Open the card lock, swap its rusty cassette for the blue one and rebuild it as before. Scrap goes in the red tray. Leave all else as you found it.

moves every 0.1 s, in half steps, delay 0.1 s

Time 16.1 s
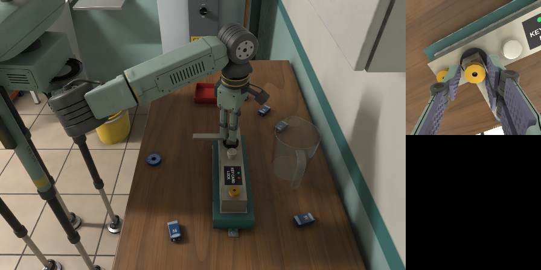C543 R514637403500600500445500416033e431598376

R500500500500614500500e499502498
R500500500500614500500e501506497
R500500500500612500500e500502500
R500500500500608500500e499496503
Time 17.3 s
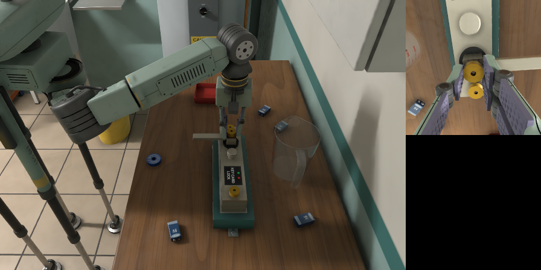C543 R514637403500600500400500499023e432601375

R500500500500386500500
R502500499500386500500
R503500501500388500500
R503500501500388500500e502502499
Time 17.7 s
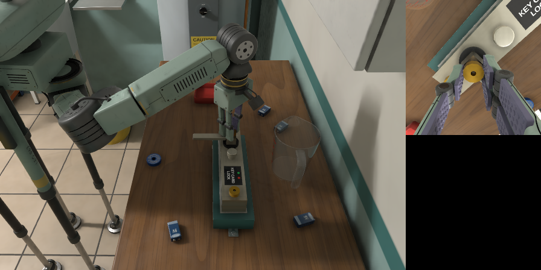C543 R514637403500600500434500425023e434607374

R503500501500388500500
R504500501499388498500e498496501
R505500503502386499500e499494503
R505500503502386499500
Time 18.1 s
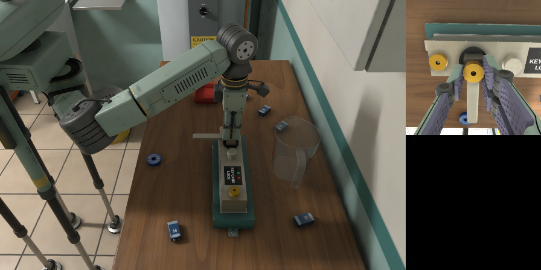C543 R514637402499600500511500401023e435608373

R504500505501388497500e498498501
R504500505501386497500
R504500505502386499500e504508499
R504500505502388499500e501494502
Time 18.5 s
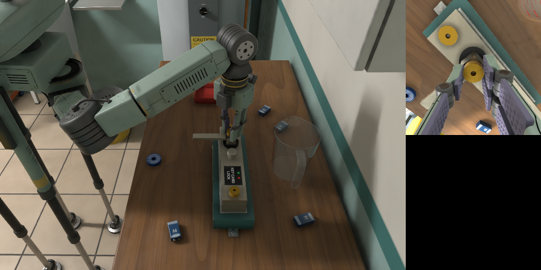C543 R514637402500600499581500441023e435608374

R502500508502384499500
R502500508502386499500e502504499
R500500508502384499500e498494501
R500500508502386499500e500498500
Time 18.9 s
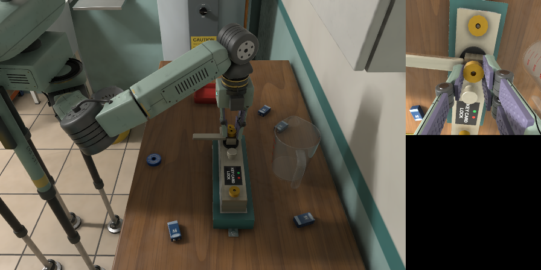C543 R514637402500600499598500520023e435608374

R500500506502386499500e503500501
R500500506501384502500e501498502
R498500507501384502500
R498500507501390502500
